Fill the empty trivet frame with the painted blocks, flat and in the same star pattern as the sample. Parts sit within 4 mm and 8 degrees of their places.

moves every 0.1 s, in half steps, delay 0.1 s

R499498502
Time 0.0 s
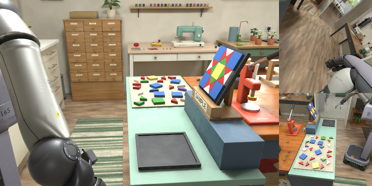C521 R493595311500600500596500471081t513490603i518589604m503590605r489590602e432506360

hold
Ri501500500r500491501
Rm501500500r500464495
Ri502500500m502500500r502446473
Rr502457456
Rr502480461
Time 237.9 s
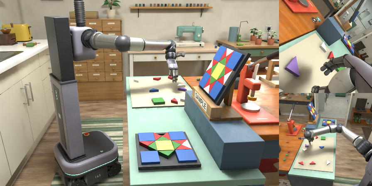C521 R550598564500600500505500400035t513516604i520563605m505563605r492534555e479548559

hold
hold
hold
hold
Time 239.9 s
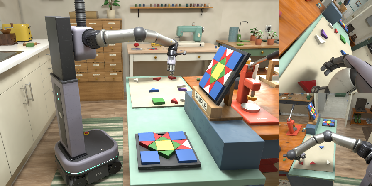C521 R555606614499600499476499403035t513516604i520563605m505563605r492534555e499541599

hold
hold
R498500499
hold
hold
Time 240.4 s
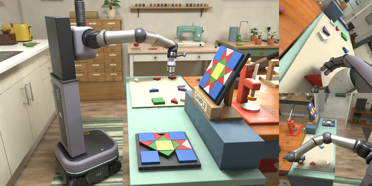C521 R555608615500600500475500403035t513516604i520563605m505563605r492534555e499542601

hold
hold
R497500498
hold
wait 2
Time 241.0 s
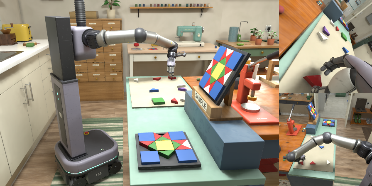C521 R555608615500600500475500403035t513516604i520563605m505563605r492534555e499542600

hold
R498514503t500505500i500495500m500495500
R498524503
R496524502t500505500i500495500m500495500
Rt500504500i500495500m500495500
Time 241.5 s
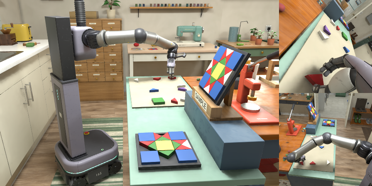C521 R555610615500600500475500403027t513519604i520559605m505559605r492534555e500543601

Rt500504500i500495500m500495500
Rt500504500i500495500m500495500
Rt500499500i499499500m500494500
Rt500503499i499498499m500498499
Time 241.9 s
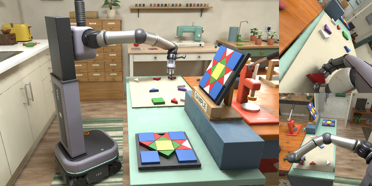C521 R554611615500600500475500403020t513522605i521554606m505554606r492534555e500544601

Rt500509498i499497499m500498498r500500499
Rt501512497i499496499m500498498r500500497
Rt501509498i500497499
Ri499495499m500496499
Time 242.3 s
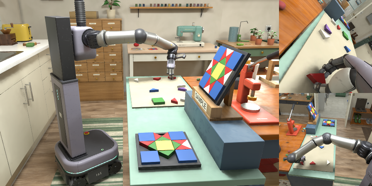C521 R554611615500600500475500403019t513523604i520554605m505554605r492534553e500544601

R499494502r500500498
R499484502t500508498r500500498
R498468499500496500500m500495498r500500498
R496452495500490500500t500509498r500500498
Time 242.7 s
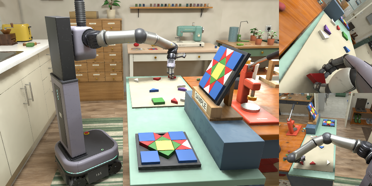C521 R555609615500600500476500403018t513523604i520554606m505554605r492534551e499542601

R494444491500480500500r500500498
R491442484500468500500r500501498
R487452476500454500500
R484470470500440500500t501511497i499494498r500501499e472482415
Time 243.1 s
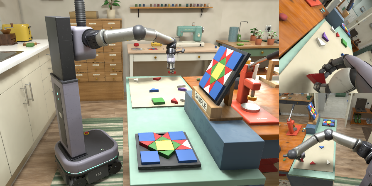C521 R554599613500600500492500400018t512523604i520554606m505554605r492534548e497536593

R482486466500430500500r500501499
R482496466500426500500
R481500465500424500500m499495498r500501499
R481502465500424500500
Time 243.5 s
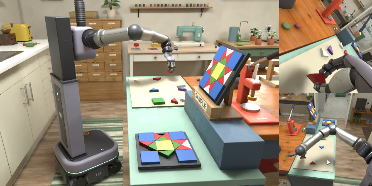C521 R551598606500600500534500406018t512523604i520554605m505554605r492536547e491536576

R481502465500424500500
R482502466500426500500
R482502466500426500500
R482502466500424500500
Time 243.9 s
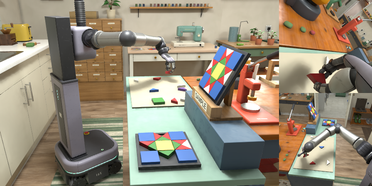C521 R548598600500600500572501430018t512523604i520554605m504554605r492536547e480546560

R482502463500424500500
R482502463498424499500e418592450
R482500463498424499500
R483500461498424499500
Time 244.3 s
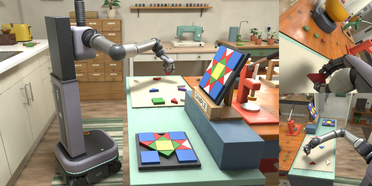C521 R545598594499600500595501469018t512523604i520554605m504554605r492536547e466562551

R483500461500424500500
R485502463500424500500
R483502464498424499500
R483502464498424499500
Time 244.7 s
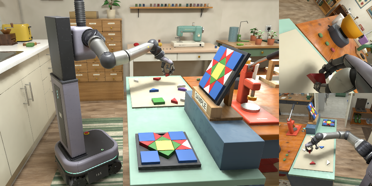C521 R543598588499600500600501508018t512523604i520554605m504554605r492536547e457569548

R484502467500430500500e477520498
R486502471500438500500
R489500478501450498500
R491500484501464498500
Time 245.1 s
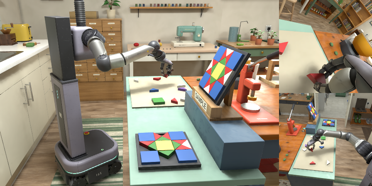C521 R540598582499600500589500546018t512523604i520554605m504554605r492536547e452573547

R494500491500478500500
hold
R500502500
hold
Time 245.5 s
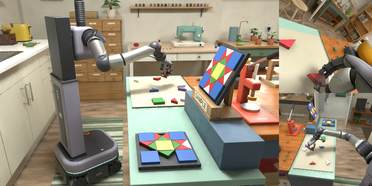C521 R539597580500600500582500557018t512523604i520554605m504554605r492536547e452573547

hold
hold
hold
R501502503
R501504503
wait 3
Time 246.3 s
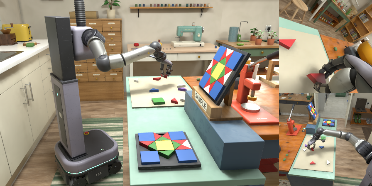C521 R540598580500600500582500557018t512523604i520554605m504554605r492536547e452573547

B500499500
B497493495
B492483487
Rt500511497 B486471478
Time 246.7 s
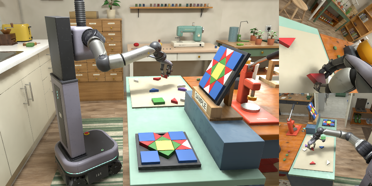C521 R539598578500600500583500556018t512523604i520554605m504554605r492536547e452573546

B481460470
B477451463
B474446459
B473445458
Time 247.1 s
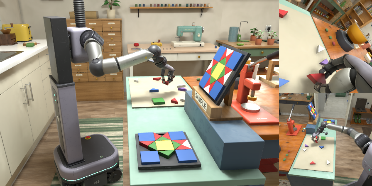C521 R537598543499600500588500548018t512523604i520554605m504554605r492536547e448573524

B473446458
R498498506498498499500 B475449461
R499500504 B479455466
B483464473
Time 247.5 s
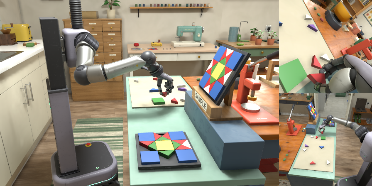C521 R528598497500600500593500537018t512523604i520554605m504554605r492536547e435573486

B488475481
B494487490
B499493494
B503487491
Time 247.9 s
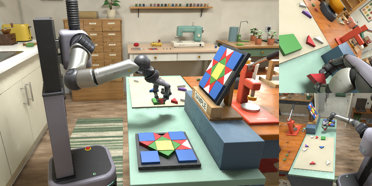C521 R524598484500600500594500533018t512523604i520554605m504554605r492536547e431573477

B506475483
B507462475
B508451468
B509443463
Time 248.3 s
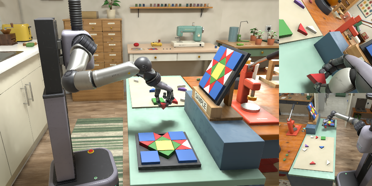C521 R525598466500600500596500528018t512523604i520554605m504554605r492536547e432573467

B510439460
B510438459
B510440460
R504492519 B510445463
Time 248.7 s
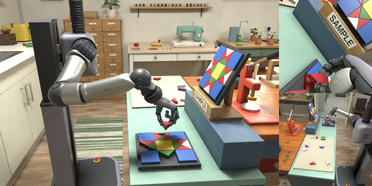C521 R525600422499600501599501515018t512523604i520554605m504554605r492536547e430572433

B508452468
B506461474
B504473482
B503486491
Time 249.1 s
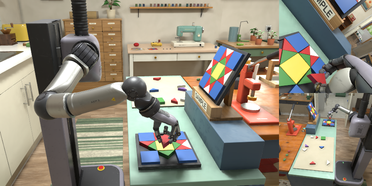C521 R519598399500600500600500507018t512523604i520554605m504554605r492536547e427573419

hold
hold
hold
hold
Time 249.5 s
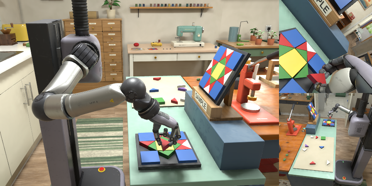C521 R519597397500600500600500506018t512523604i520554605m504554605r492536547e426573415

hold
hold
hold
R498510506
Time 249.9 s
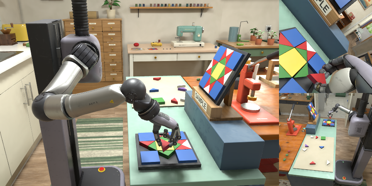C521 R519598397500600500600500506018t512523604i520554605m504554605r492536547e427573415

R497520508
R496534509
R495544511
R496542509
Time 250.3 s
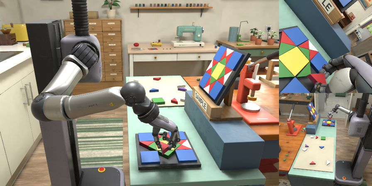C521 R518601397500600500600500506018t512523604i520554605m504554605r492536547e426573415

R497532508
R498518506
hold
R499504504
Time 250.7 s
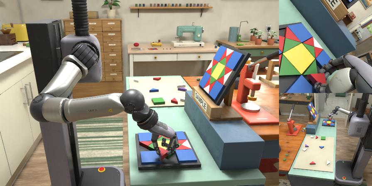C521 R518606398500600500600500506018t512523604i520554605m504554605r492536547e424574416

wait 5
R499500504
hold
R500500507
hold
hold
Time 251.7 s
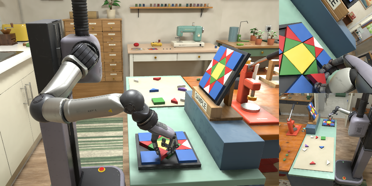C521 R518606398500600500600500506018t512523604i520554605m504554605r492536547e424575416

hold
hold
R501504503500502500500
R501506503t502511497i499494498
R501508503
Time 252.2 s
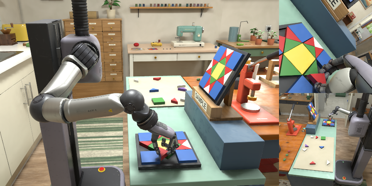C521 R518607398500600500600500506018t512523604i520554605m504554605r492536547e424575416

R501510503
R501510503
R499510504
R500508507
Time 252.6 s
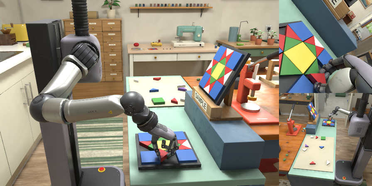C521 R518608398500600500600500505018t512523604i520554605m504554605r492536547e424575417

R498504510
R498502513
R498500513
hold
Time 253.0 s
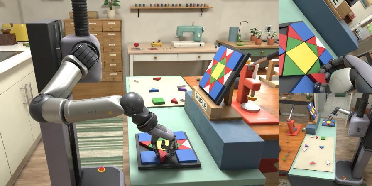C521 R518609399500600500600500505018t512523604i520554605m504554605r492536547e423575417

hold
R499502504
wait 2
Rt500505499i500497499m500498499
R499500504t500501500i500499500m500499500
Rt500498500i500501500m500501500
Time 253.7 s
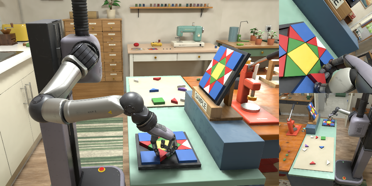C521 R518609400500600500600500505018t512523604i520554605m504554605r492536547e423575417

Rt500497500i500503500m500503500
R501500503t500497500i500504500m500504500
Rt500494500i500508500m500508500r500499502
Rt500495500r500499504
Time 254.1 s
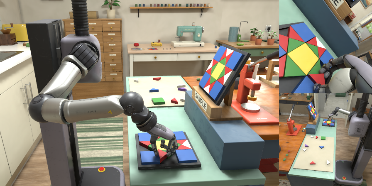C521 R518609399500600500600500505025t512520604i520557605m504557605r492536547e423575417

Rm501504500r500499504
Rr500499505
Rr500499504
Rt501500500r500499504
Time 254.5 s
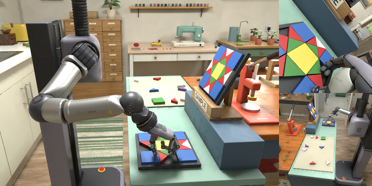C521 R518609399500600500600500505035t512516604i520563605m505563605r492534551e423575417

hold
R501494506
R501482506e511502498
R498464510500498500500e512500496
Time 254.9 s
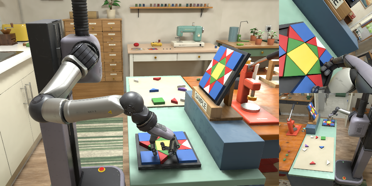C521 R518608399500600500600500505035t513515604i520563605m505563605r492533555e423575417

R495444518500492500500e513496495
R489430534500480500500e512492494
R481422555500464500500
R474426577500448500500
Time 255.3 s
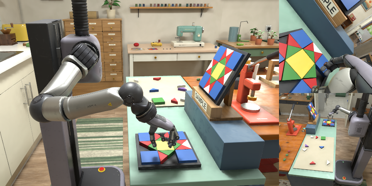C521 R516598403500600500599500512035t513515604i520563605m505563605r492533555e424574416

R467434596499434502500
R464450609499424502500
R463470616501420503500e512500496
R467488618502418501500e517502497
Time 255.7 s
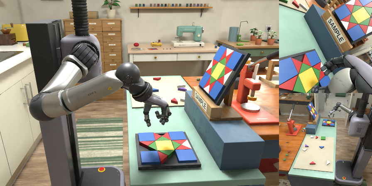C521 R511588418500600499588500548035t513515604i520563605m505563605r492533555e425573416

R471498619502416501500e523498494
R478502616502416501500
R483502615502416501500
R489502614502418501500
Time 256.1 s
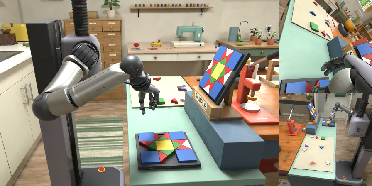C521 R506586435500600499559500580035t513515604i520563605m505563605r492533555e428572415

R497502613502418501500
R504502610500418500500
R512502608500418500500
R519502606500418500500
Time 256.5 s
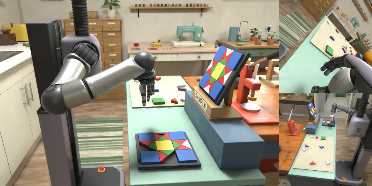C521 R505586456500600499508500600035t513515604i520563605m505563605r492533555e443559410

R527502604502420501500
R537502601500420500500
R545502600500420500500
R554502598500418500500
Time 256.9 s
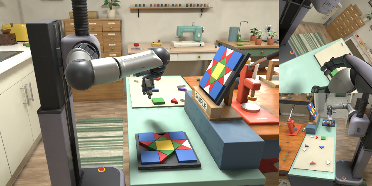C521 R509586471500600499466500594035t513515604i520563605m505563605r492533555e460542412

R558504599500418500500
R564504598503418499500
R569506597503418499500
R573514595501418498500
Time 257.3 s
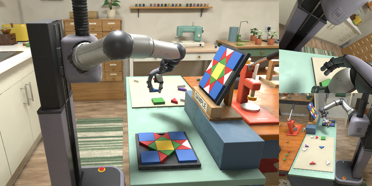C521 R518587487500600499426500567035t513515604i520563605m505563605r492533555e485526430

R579528594500418500500
R581548590500420500500
R579570586500424500500
R570584575501434498500
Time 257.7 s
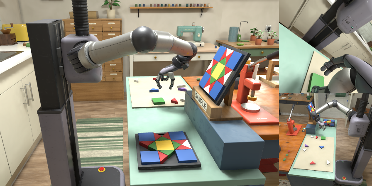C521 R532590503499600500403499525035t513515604i520563605m505563605r492533555e504528456

R557586559499446497500
R540574540499462497500
R526556523499478497500
R513536509499490497500
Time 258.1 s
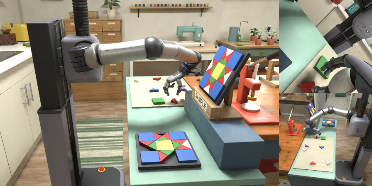C521 R542604514499600500400499490035t513515604i520563605m505563605r492533555e511540479

R505518503499496497500
hold
hold
hold
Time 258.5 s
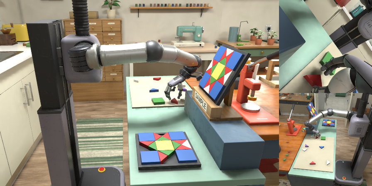C521 R543608515500600500401500485035t513515604i520563605m505563605r492533555e511543483

hold
hold
R502502501
R503502499
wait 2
